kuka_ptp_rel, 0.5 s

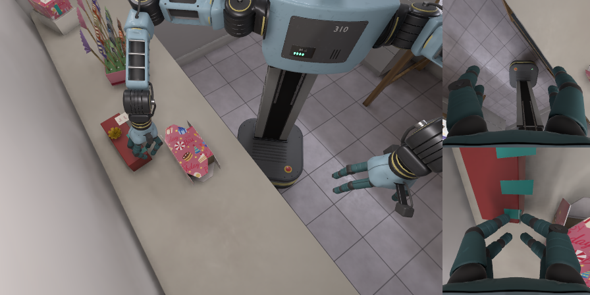R joints 74 98 -89 109 -104 63 60, 408 -511 928, 24 -12 -96, -68 69 -26, 16, tips 18 -17 130, 19 15 130, -19 15 130, -19 -15 130. L joints 106 29 -90 83 -77 99 -35, 509 114 1120, 0 0 -100, 0 -100 0, 112, tips 19 66 131, 19 -66 131, -19 -66 131, -19 66 131. Torso joints 730. Base. Camera 718 -192 1680, -43 -8 -90, -14 99 -2

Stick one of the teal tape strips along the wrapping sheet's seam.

R: PTP_REL {A1 0.88, A2 0.69, A3 -0.85, A4 1.49, A5 -0.51, A6 0.25, A7 0.86}
R: GRIP(6.0)
R: SET_thumb({thumb_x 0.0, thumb_y 4.0, thumb_z -0.7})
R: SET_index({index_x 0.0, index_y -4.5, index_z -0.5})
R: SET_middle({middle_x 0.0, middle_y -4.0, middle_z -0.6})
R: SET_ring({ring_x 0.0, ring_y 4.4, ring_z -0.6})
L: PTP_REL {A1 0.21, A2 -0.10, A3 0.12, A4 -0.22, A5 0.15, A6 0.26, A7 -0.06}
SET_torso({t1 -2.4})
